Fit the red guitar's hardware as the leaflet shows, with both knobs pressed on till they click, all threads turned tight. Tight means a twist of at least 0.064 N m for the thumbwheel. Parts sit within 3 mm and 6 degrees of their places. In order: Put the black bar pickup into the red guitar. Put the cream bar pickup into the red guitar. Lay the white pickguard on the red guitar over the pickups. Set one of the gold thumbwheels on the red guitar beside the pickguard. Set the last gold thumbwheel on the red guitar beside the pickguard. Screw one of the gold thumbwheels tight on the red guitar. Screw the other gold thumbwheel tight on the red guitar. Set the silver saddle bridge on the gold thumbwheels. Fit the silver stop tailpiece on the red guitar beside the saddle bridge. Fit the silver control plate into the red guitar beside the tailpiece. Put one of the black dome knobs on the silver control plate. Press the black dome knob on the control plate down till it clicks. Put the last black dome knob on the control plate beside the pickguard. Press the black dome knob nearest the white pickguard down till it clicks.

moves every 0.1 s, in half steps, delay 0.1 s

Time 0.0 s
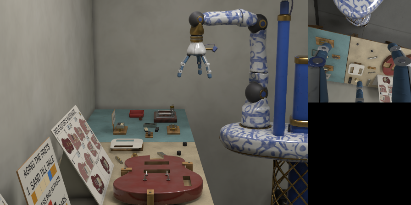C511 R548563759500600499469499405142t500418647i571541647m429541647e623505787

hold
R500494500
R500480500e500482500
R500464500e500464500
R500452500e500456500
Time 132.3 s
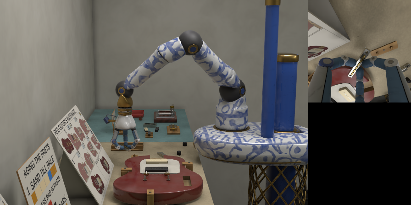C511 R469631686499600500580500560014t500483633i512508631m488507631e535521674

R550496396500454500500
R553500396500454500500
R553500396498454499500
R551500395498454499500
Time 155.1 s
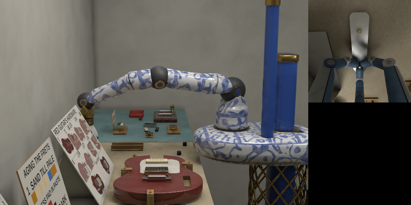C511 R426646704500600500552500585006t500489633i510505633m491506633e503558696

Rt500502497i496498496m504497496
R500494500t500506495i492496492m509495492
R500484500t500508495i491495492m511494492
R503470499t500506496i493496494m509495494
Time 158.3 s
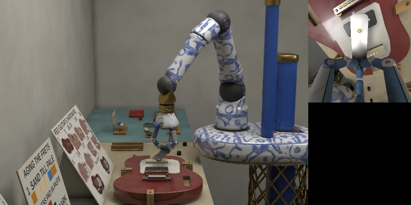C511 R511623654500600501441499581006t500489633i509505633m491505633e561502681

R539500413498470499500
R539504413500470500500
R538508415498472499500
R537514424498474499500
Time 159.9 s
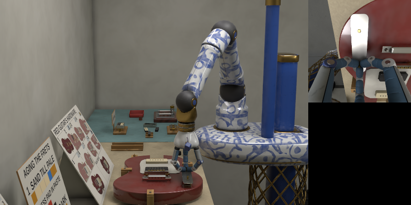C511 R526632620501600498414502551006t500489633i509505633m491505633e564513664

R501510503488498497500
R502508501
R502506501
hold
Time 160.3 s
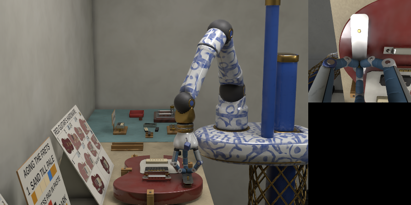C511 R526634620503600492414506550006t500489633i509505633m491505633e561512667

hold
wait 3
R497498501
hold
R499500502
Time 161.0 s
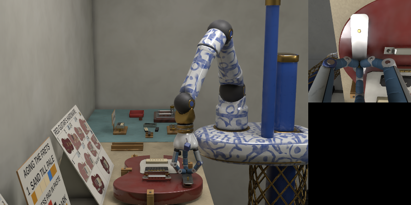C511 R526634620503600492414506550006t500489633i509505633m491505633e561512666

R500502500
R500504500
R500508500
R502512501
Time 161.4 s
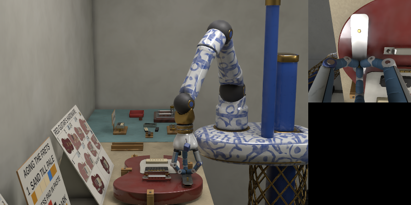C511 R526634620503600492414506550006t500489633i509505633m491505633e560512666

R502510501
R500506500
hold
hold
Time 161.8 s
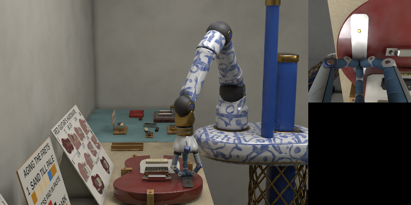C511 R526637620503600492414506550006t500489633i509505633m491505633e560513665

R500500500
hold
Rt500507494i493495494m507494495
Rt500503498i497498498m503498498
Rt500499500i501500500m499500500
Rt500498500i501501500m499501500
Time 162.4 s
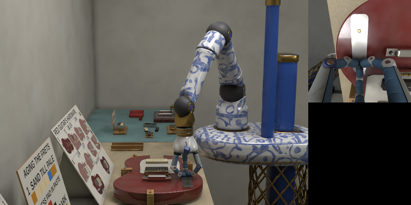C511 R526637620503600492414506550006t500489633i509505633m491505633e560513665

Rt500497500i502501500m498501500
Rt500497500i503502500m497502500
Rt500493500i507505500m493504500
hold
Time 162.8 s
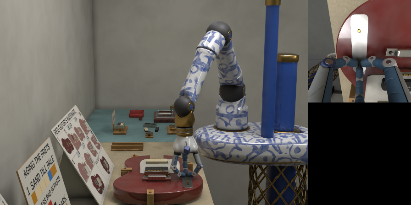C511 R526637620503600492414506550010t500486633i511506633m489506633e560513665

Ri505503500
Rm498501500
hold
hold
hold
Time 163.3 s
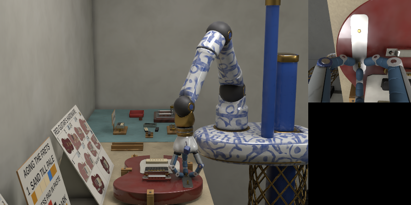C511 R526637620503600492414506550024t500480633i517510633m483510633e560513665

R502496501
R502490501
R500478500
R499470502
R499462502
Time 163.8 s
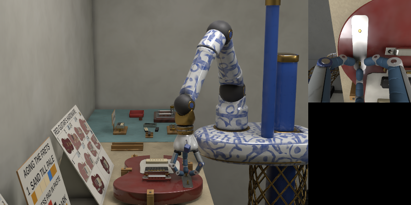C511 R526635620503600492414506550024t500480633i517510633m483510633e560512666

R500458500
R500466500
R500478500
R500488500
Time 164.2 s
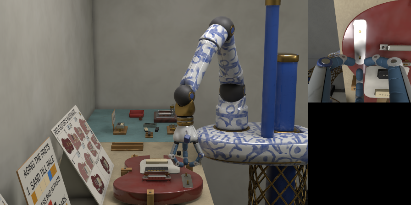C511 R526627620503600492414507550024t500480633i517510633m483510633e563509670

hold
hold
hold
Rt500498502i502501502m498501502
Rt500485511i513508511m486508511
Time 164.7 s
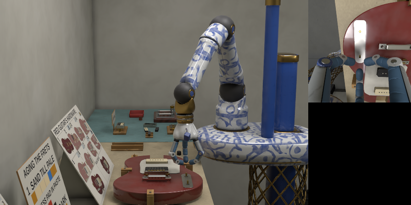C511 R526625620503600492414507550024t500480633i517510633m483510633e563508671

Rt500463516i533519516m467519516
Rt500449511i546527511m454527511
Rt500459503i541523503m459524503
Rt500473497
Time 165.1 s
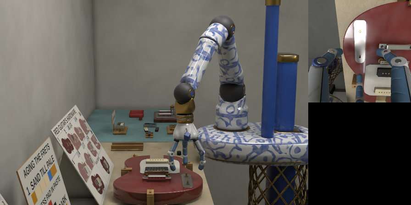C511 R526625620503600492414507550092t500445649i547527649m454527649e563508671

hold
hold
hold
R500490500t500499500
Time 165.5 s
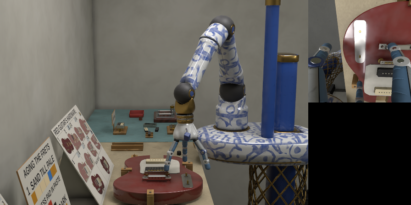C511 R526625620503600492414507550142t500419646i571540647m429541647e563508671

R500482500
R500480500
R500484500
R500490500
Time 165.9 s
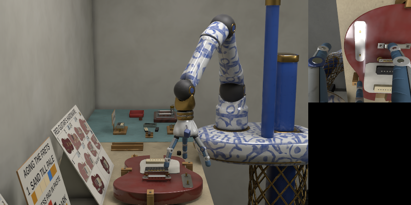C511 R526622620503600492414507550142t500418647i571541647m429541647e564507672

hold
hold
hold
R499500502 B496501500
B486503500
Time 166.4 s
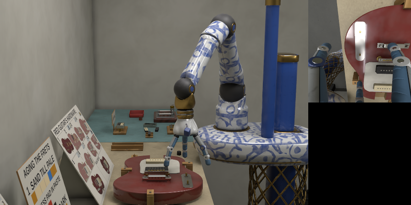C511 R526621620503600492414507550142t500418647i571541647m429541647e564506673

B473505500
B463508500
B458509500
B459509499
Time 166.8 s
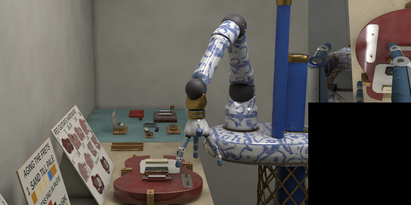C511 R538621618503600492414507550142t500418647i571541647m429541647e574506670

B467507500
B479504500
hold
hold
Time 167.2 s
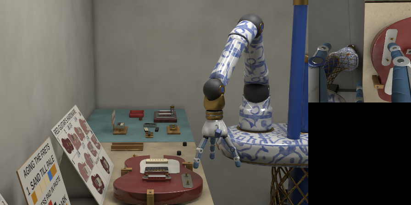C511 R551621615502600492414506550142t500418647i571540647m429541647e589506667

hold
hold
hold
hold
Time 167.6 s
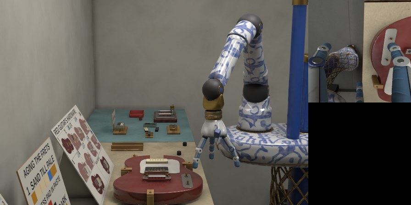C511 R550621615503600492414507550142t500418647i571541647m429541647e589506668

R496502517500504500500t500502500i499500499m501499499
R493504536500508500500t500508500i494497499m506496499
R484506564503514499500t500512500i490495500m510494500
R478510591503520499500t500511500i490495500m510494500
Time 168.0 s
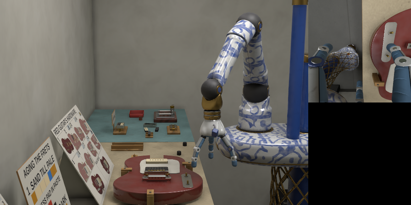C511 R549622621502600492416506554138t500423647i567538647m433538647e588505669

R474512608503524499500t500508500i490494500m510494500
R472512614504526498500t500506500i491494500m510495500
R472512614504526498500t500505500i491494500m510495500
R472514614504526501500t500505500i490495500m510494500
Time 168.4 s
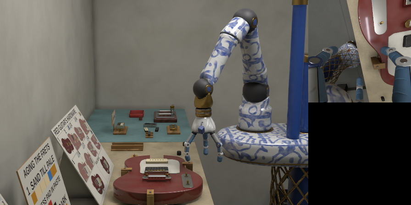C511 R543625644502600493427506568111t500435647i555531647m446531647e586502677

R474514615504526501500t500507500i490495500m510494500
R473514616506526499500t500508500i490495500m510494500
R473514616506526499500t500508500i490494500m510494500
R473514616504526501500t500508500i490494500m510494500
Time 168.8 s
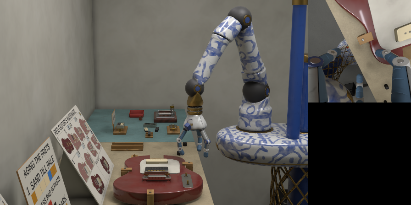C511 R538628669502600495442505581088t500443647i543525647m458524647e582499685

R473514616504526501500t500508500i490494500m510494500
R474514615504526501500t500508500i489494500m511494500
R472514614504526501500t500510500i489494500m511494500
R473514616504526501500t500512500i490494500m510494500
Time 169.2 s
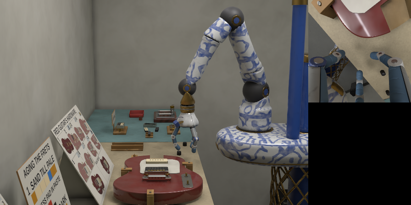C511 R532631694501600497459503591063t500453647i531518647m470517647e576499692

R473514612504524501500t500512500i495497500m505497500
R475512606504522501500t500513500i496497500m503498500
R479510589503520499500t500507499i498499499m502499499
R485510569503516499500t500509497i487492495m512493495e470514516
